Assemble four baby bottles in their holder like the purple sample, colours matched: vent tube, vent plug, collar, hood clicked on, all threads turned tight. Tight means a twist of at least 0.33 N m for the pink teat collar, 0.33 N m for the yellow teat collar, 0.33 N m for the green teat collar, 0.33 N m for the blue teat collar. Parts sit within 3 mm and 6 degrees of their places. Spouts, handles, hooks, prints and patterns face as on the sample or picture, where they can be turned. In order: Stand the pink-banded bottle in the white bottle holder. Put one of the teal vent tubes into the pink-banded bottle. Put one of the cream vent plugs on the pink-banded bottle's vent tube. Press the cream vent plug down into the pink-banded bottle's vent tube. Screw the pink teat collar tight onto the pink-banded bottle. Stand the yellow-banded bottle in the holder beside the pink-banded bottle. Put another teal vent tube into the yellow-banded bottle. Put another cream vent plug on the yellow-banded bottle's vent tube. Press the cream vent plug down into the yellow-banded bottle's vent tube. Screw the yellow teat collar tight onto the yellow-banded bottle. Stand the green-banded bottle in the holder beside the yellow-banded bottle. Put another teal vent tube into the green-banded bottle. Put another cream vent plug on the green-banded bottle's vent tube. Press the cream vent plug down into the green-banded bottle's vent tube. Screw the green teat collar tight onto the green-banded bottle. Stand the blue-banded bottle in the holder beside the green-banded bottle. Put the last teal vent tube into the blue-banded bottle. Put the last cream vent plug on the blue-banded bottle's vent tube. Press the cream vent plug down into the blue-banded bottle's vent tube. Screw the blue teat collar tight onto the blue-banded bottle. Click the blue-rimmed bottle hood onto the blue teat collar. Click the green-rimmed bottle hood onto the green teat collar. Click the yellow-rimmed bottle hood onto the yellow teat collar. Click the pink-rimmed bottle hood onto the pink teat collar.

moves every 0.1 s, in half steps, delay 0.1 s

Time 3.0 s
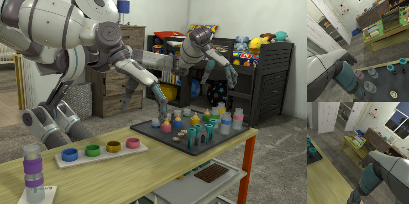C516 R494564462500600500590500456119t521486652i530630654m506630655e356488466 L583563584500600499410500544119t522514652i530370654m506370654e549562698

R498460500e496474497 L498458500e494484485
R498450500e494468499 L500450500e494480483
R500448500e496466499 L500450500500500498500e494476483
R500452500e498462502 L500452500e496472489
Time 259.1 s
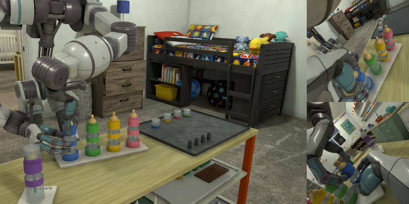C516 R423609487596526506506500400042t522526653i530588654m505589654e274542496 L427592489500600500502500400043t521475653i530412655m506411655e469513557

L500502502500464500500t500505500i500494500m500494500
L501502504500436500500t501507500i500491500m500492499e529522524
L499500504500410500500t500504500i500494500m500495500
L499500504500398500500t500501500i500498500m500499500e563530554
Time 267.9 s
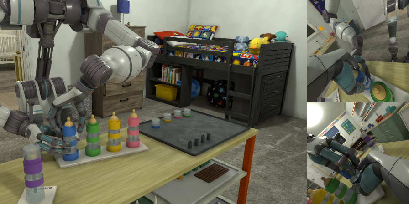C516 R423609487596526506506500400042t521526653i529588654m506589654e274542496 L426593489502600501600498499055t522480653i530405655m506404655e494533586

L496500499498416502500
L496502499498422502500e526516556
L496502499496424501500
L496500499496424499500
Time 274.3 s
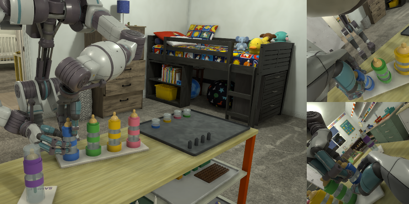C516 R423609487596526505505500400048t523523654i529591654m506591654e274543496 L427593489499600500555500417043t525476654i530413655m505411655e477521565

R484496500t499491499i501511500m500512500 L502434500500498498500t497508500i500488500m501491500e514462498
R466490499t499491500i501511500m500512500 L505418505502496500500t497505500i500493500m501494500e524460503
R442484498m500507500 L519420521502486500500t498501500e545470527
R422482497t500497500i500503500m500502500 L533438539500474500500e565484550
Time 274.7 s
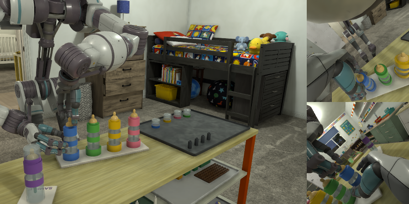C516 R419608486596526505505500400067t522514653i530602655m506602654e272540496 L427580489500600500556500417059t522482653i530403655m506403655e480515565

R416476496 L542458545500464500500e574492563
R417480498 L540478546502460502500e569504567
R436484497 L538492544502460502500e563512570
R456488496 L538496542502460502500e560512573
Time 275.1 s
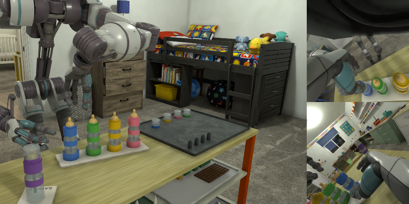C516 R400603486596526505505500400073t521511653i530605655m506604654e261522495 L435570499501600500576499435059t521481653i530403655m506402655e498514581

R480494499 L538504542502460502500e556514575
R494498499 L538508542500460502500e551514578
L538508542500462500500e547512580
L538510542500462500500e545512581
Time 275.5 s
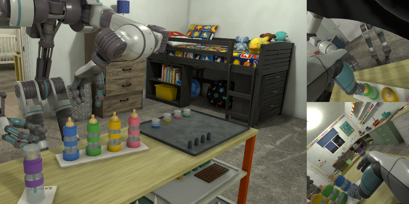C516 R396602485596526505505500400073t521511653i530605655m506604654e260519495 L443571508501600500592499460059t521481653i530403655m506402655e509516597

L536516542500462502500e542514583
L536514542500460502500
L536516542500460502500
L536518542500462500500
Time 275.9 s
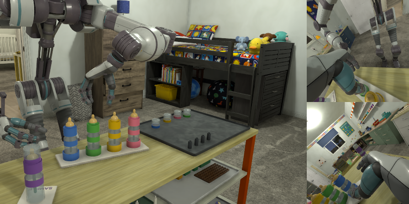C516 R396602485596526505505500400073t521511653i530605655m506604654e260519495 L450573516500600500599500485059t521481653i530403655m506402655e515518611

L536518542500462500500
L535518539500462500500e524502584
L535520539500460502500e522500584
L535518539500462502500
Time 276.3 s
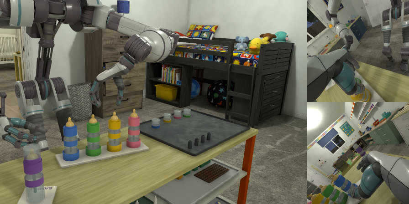C516 R396602485596526505505500400073t521511653i530605655m506604654e260519495 L458577525501600500599499514059t521481653i530403655m506402655e521519629

L536520542500462500500
L536518542500462500500
L534520541500460500500
L535520539500460500500
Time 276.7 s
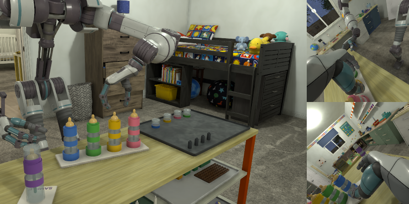C516 R396602485596526505505500400073t521511653i530605655m506604654e260519495 L466582534500600500590500545059t521481653i530403655m506402655e524520651

L537518540500462500500e503490579
L534520541500462500500e501488579
L534520541498462500500
L534520541500462500500
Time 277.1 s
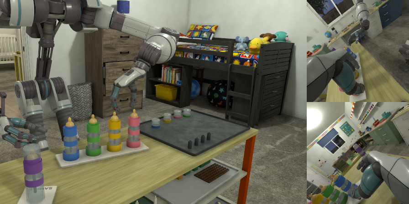C516 R396602485596526505505500400073t521511653i530605655m506604654e260519495 L474586543500600500573500569059t521481653i530403655m506402655e524518668

L537516540500462500500
L535518539500460500500
L535520539498460500500
L534518541498462500500
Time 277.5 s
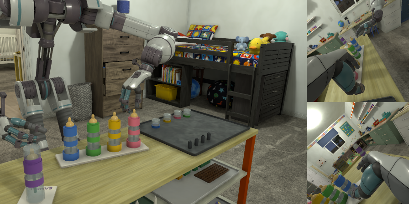C516 R396602485596526505505500400073t521511653i530605655m506604654e260519495 L481590551500600500550500587059t521481653i530403655m506402655e522517683

L536518542500462498500
L534520541500462498500
L535520539500462500500e486490553
L535520539500460500500
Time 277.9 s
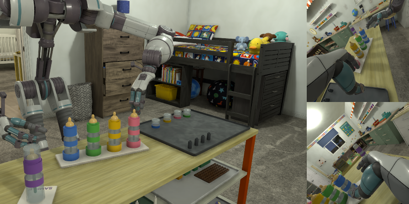C516 R396602485596526505505500400073t521511653i530605655m506604654e260519495 L489594560500600500523500597059t521481653i530403655m506402655e519515695

L535518539500460500500
L532520541500462500500
L536518542500462498500
L536520542500462498500
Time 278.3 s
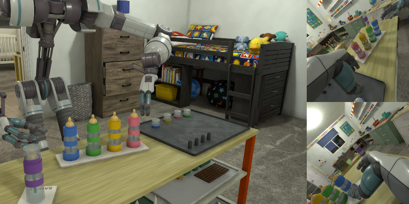C516 R396602485596526505505500400073t521511653i530605655m506604654e260519495 L495597567499600500498500600059t521481653i530403655m506402655e516515703

L540522546500462498500
L543526551500466498500
L540522544500476500500
L532516533500488500500
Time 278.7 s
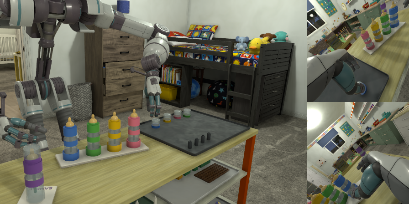C516 R396602485596526505505500400073t521511653i530605655m506604654e260519495 L505603578500600500469500595059t521481653i530403655m506402655e511514714

L515510518
L505504507
hold
hold
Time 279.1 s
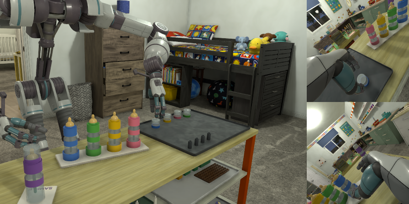C516 R396602485596526505505500400073t521511653i530605655m506604654e260519495 L508604582500600500466500594059t521481653i530403655m506402655e511512716

L498512498
L497528495
L496544497
L500550500e502518486
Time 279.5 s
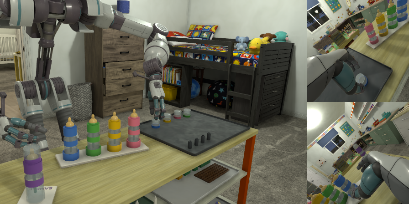C516 R396602485596526505505500400073t521511653i530605655m506604654e260519495 L507609581500600500466500594059t521481653i530403655m506402655e511515714

L500544500
L500530498
L500514500
hold
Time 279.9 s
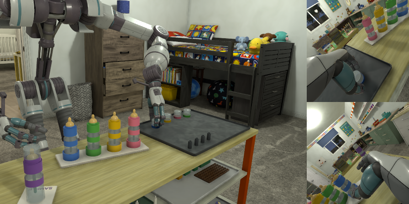C516 R396602485596526505505500400073t521511653i530605655m506604654e260519495 L508616581500600500466500594059t521481653i530403655m506402655e511518712

hold
hold
L500502500
hold
L500502500
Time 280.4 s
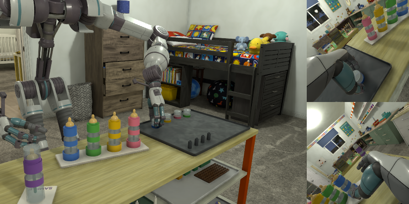C516 R396602485596526505505500400073t521511653i530605655m506604654e260519495 L508617581500600500466500594059t521481653i530403655m506402655e511518712

L500502500
hold
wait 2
Lt500495500i500504500m500504500
Lt500494500i500505500m500506500
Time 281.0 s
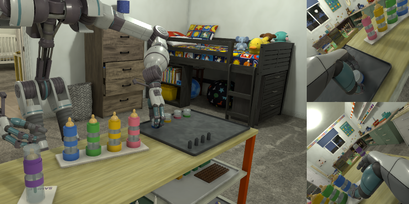C516 R396602485596526505505500400073t521511653i530605655m506604654e260519495 L508617581500600500466500594057t521481653i530403655m506403655e511518712

Lt500494500i500506500
Lt500495500i500506500m500506500
Lt500496500i500506500m500506500
Lt500496500i500506500m500506500
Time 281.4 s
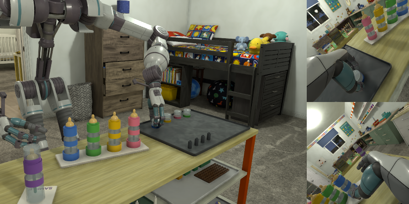C516 R396602485596526505505500400073t521511653i530605655m506604654e260519495 L508617581500600500466500594043t521474654i530411655m506411655e511518712

Lt500496500i500506500m500506500
Lt500499500i500506500m500503500
Li500506500m500501499
Li500506500
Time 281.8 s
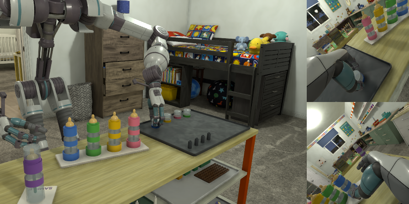C516 R396602485596526505505500400073t521511653i530605655m506604654e260519495 L507617581500600500466500594037t522473654i530417655m506414655e511518712

Lt501485497i500508498m500506498
Lt502471493i499515495m500510497
Lt502473493i499513495
Li499513495
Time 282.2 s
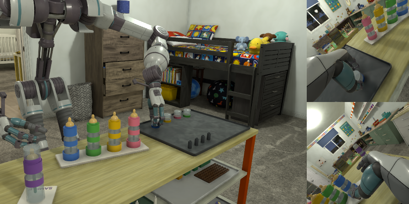C516 R396602485596526505505500400073t521511653i530605655m506604654e260519495 L508617581500600500466500594033t522471653i530420655m506415654e511518712

L500492500t502474493i500515495m500510497
L500476500
L493454491
L477436474500502500500t501475493
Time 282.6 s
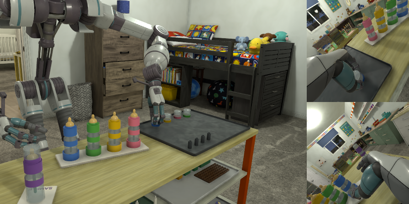C516 R396602485596526505505500400073t521511653i530605655m506604654e260519495 L507612581500600500466500594032t522470653i530419654m505415654e511516713

L462428456500506500500
L446430440500510500500t501473492i499516495m501511496
L437438430502512500500e523516439
L430446423502512500500e525524423
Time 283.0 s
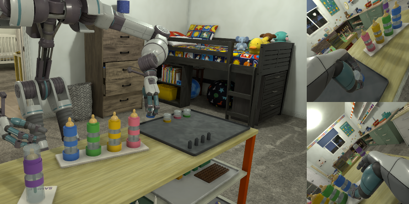C516 R396602485596526505505500400073t521511653i530605655m506604654e260519495 L497597569500600500472500596032t522470653i530419654m506415654e515518705

L431452421500510500500t501472491i499517494e525528415
L427460421500510502500t501475493i499515495m501510497e521534410
L427460421500512500500e518532404
L427460419500512500500e513528397
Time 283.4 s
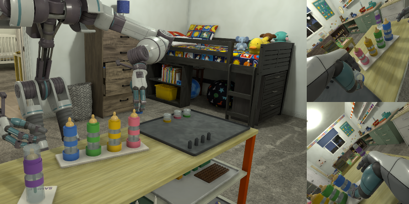C516 R396602485596526505505500400073t521511653i530605655m506604654e260519495 L483589555500600500479500598032t522470653i530419654m506415654e518523691

L427464419500512500500e510526392
L427464419498512500500e506524390
L425468420500512500500e502522387
L425464418500510500500e497516384
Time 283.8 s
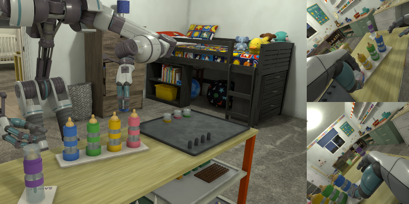C516 R396602485596526505505500400073t521511653i530605655m506604654e260519495 L466580535500600500488500599032t522470653i530419654m506415654e521530662

L425466418498510500500e491512383
L425468418498512500500e487510385
L425470418500512500500e481506384
L427468417500512500500e476500385
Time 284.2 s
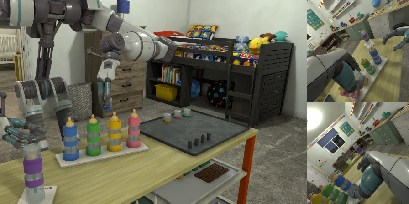C516 R396602485596526505505500400073t521511653i530605655m506604654e260519495 L450573518500600500497500600032t522470653i530419654m506415655e518532636

L425476416500512502500e470500388
L425482416498510502500e465502392
L427490417498510500500e458502397
L431500421498508500500t500472492i500517495m500512496e453506406
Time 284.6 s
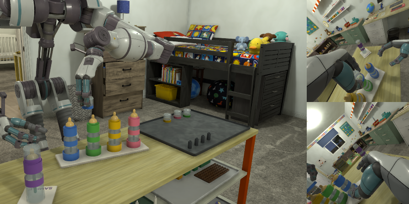C516 R396602485596526505505500400073t521511653i530605655m506604654e260519495 L436570502500600500504500600032t522470653i530419654m506415655e513531618

L441508433498506500500t501468490i500519493m500513495e456508425
L456514453t502465489i499522493m501514495e467510449
L476510472
Li499521493
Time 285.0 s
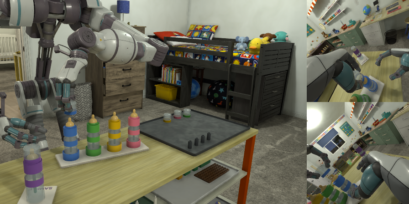C516 R396602485596526505505500400073t521511653i530605655m506604654e260519495 L425571489500600501508499600032t522470653i530420654m506415654e505532601

Lt501471491i499517494m500512496
Lt500475493i499514495m500511496
L500502500
L500510500t501475493
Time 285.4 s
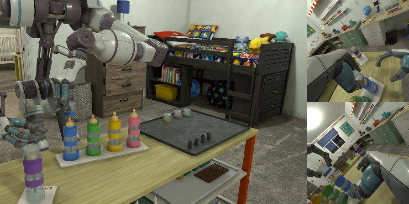C516 R396602485596526505505500400073t521511653i530605655m506604654e260519495 L425571489500600500507500600032t521470653i529420654m506415654e504533600

L502526502
L501540504
L501546504
L502542502
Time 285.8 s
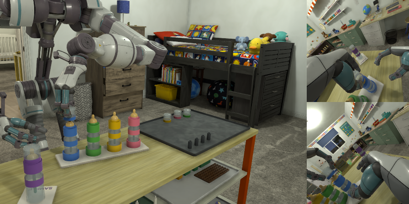C516 R396602485596526505505500400073t521511653i530605655m506604654e260519495 L425577489500600500507500600032t521470653i529420654m506415654e503536602

L500536500
L500528500
L500526500
L500526500e499506504
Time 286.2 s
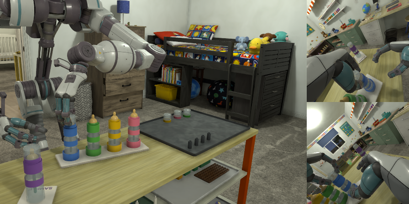C516 R396602485596526505505500400073t521511653i530605655m506604654e260519495 L425584489500600499507501600032t521470653i529420654m506415654e501540604

L502534502t501471492i500516495m501512496
L502538502t503467490i500519494m501512497
Lt504464489i500521493m501513497
L502532502
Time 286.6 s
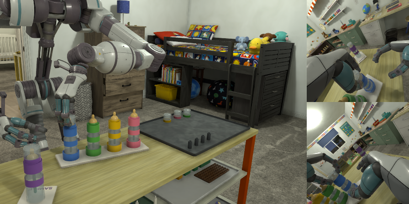C516 R396602486596526505505500400073t521511653i530605655m506604654e260519495 L425585489500600498507502600032t521470653i530420654m506416653e501540604

L502522502
L502512502t504464488
L502502502
L502498502
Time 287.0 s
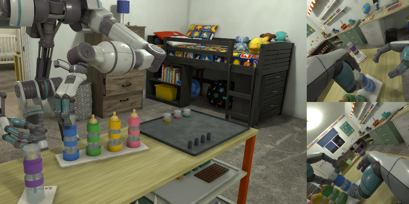C516 R396602485596526505505500400073t521511653i530605655m506604654e260519495 L425584489500600499507501600032t522470653i531420654m506415654e502540603

hold
hold
Lt502470491i499518494m500512496
Lt501475493i499515495m500510497
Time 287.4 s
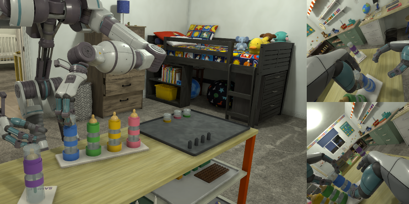C516 R396602485596526505505500400073t521511653i530605655m506604654e260519495 L425584489500600499507501600032t522470653i531420654m505415654e502540604

Lt501487497i499508498m500505499
Lt500499500i500501500m501500500
Lt501500500i500499500m501499500
L500502500502498500500t500500499
Li500499500m500499500
Lt500500499i500499500m500499500
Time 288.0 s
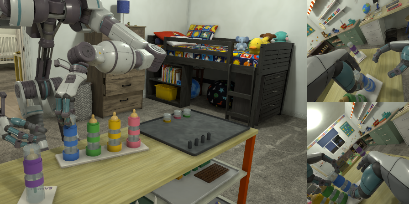C516 R396602485596526505505500400073t521511653i530605655m506604654e260519495 L425584489500600500507500600037t522473653i530418654m506414654e502540603

L500490500500498500500t500504500i500495500m500495500
L500472500t499507501i500489500m500491500
L504448503t499509501i500486500m500489500
L509426507m500493500e519458493
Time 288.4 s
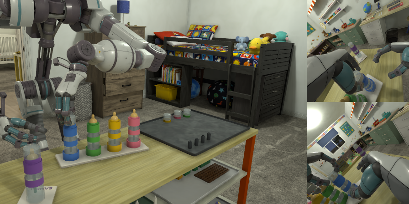C516 R396602485596526505505500400073t521511653i530605655m506604654e260519495 L425580489500600500506500600049t522477653i531410654m506407655e502538603

L525422526500498500500t500503500i499495500m500498500e531454511
L545432549502494500500e540462542
L565454570502490500500e546476569
L574474577500486500500e548484588
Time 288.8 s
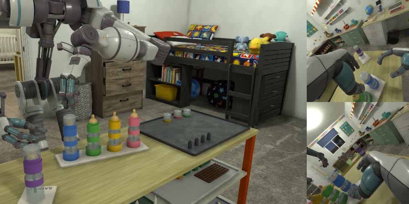C516 R396602485597526505505500400073t521511653i530605655m506604654e260519495 L430567495500600500504500600059t521482653i530403654m506402655e508531606

L577496582502484500500e542494597
L577506582502484500500e537496604
L575516582502486500500e532498610
L575524580502486500500e526500611
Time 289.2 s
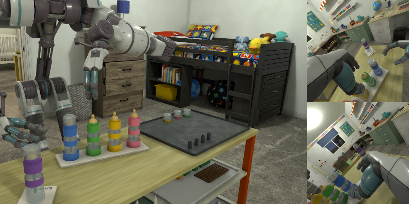C516 R396602485596526505505500400073t521511653i530605655m506604654e260519495 L448564514500600499492501600059t521482653i530403654m506403655e518529633

L575526580502484500500e520496612
L575530580502484500500e514494613
L573530579500484500500e510492613
L573532579500484500500e504488612
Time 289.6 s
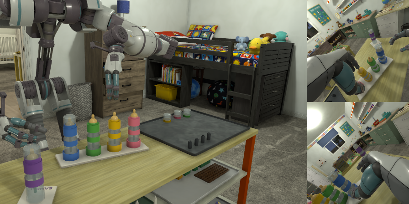C516 R396602485596526505505500400073t521511653i530605655m506604654e260519495 L464570531500600500481500598059t521482653i530403654m506403655e522528657

L573532579502484498500
L574528577502486498500
L573532579500484500500
L573530579500484500500e488470607
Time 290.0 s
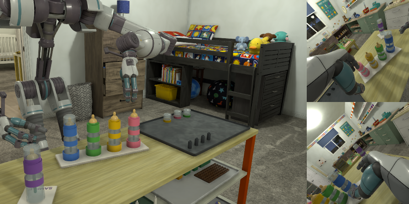C516 R396602485596526505505500400073t521511653i530605655m506604654e260519495 L477576546500600500471500596059t521482653i530403654m506403655e521525675

L573532579502484500500e485464601
L576530578500484500500e482460598
L575528580500484500500
L573528581502486500500
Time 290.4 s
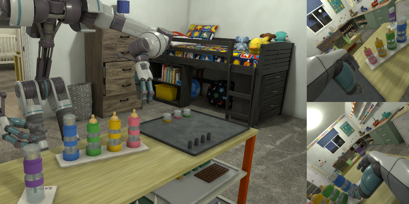C516 R396602485596526505505500400073t521511653i530605655m506604654e260519495 L495583564500600499458500591059t521482653i530403654m506403655e516516702

L573526579502486500500
L575526580500484500500
L575526580500484498500
L573526579500484498500
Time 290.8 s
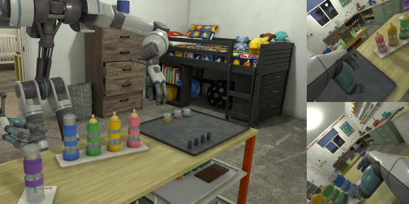C516 R396602485596526505505500400073t521511653i530605655m506604654e260519495 L509588579499600500450500586059t521482653i530403654m506403655e512510715

L573528579500484500500
L575528580500484500500
L575528580500484500500
L573528579500484500500
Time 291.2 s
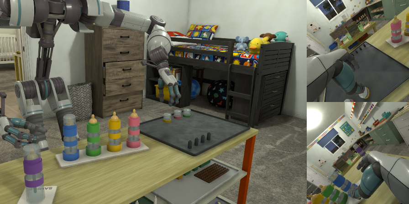C516 R396602485596526505505500400073t521511653i530605655m506604654e260519495 L526594599500600500439500579059t521482653i530403654m506403655e504499729

L573528579500484498500
L574528577500486498500
L572528577500488500500
L570526575500490500500
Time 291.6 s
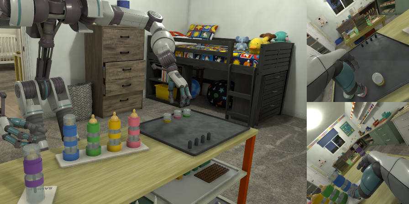C516 R396602485596526505505500400073t521511653i530605655m506604654e260519495 L542600615500600500431500572059t521482653i530403654m506403655e500492735

L559522563502492500500
L542516545
L525510526
L510504512500500498500
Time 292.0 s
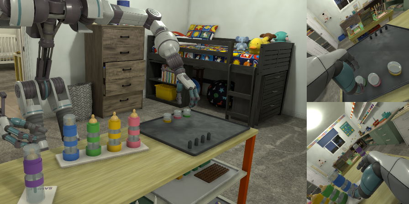C516 R396602485596526505505500400073t521511653i530605655m506604654e260519495 L553605627499600500428499569059t521482653i530403654m506403655e499490737

hold
hold
hold
hold
